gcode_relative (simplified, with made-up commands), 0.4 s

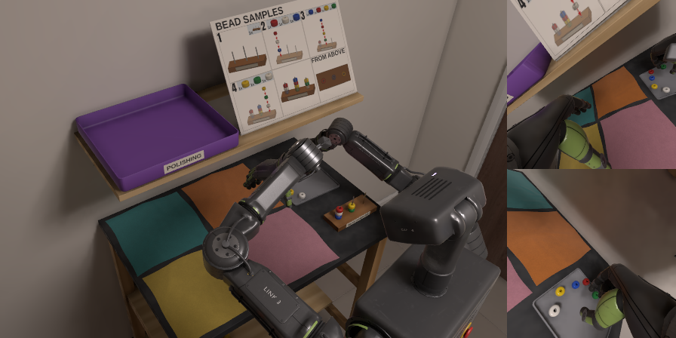R 599 -337 82, -1 1 -100, 100 8 -1, 20, tips 15 23 124, 15 71 126, 6 44 74, -10 40 66, -21 39 60. L 488 -62 234, 0 0 -100, -100 0 0, 96, tips 15 12 123, 21 -106 124, 4 -106 125, -13 -107 122, -28 -104 102. Base. Camera -127 656 1119, 53 -55 -65, -71 -70 2

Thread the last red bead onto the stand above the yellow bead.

T1 G91 G1 X53.6 Y4.2 Z-27.0 A0.4 B-0.1 C0.9 S19.7
